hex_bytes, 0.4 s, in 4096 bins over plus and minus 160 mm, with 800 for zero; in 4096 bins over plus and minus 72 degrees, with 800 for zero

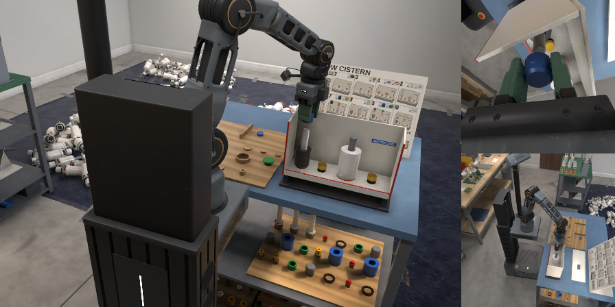R 246 468 1102, -1 100 0, 61 1 79, 33. Base. Camera 701, 2 48 88, 100 -3 0

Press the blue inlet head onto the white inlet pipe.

7F080588D800800800C39800800800
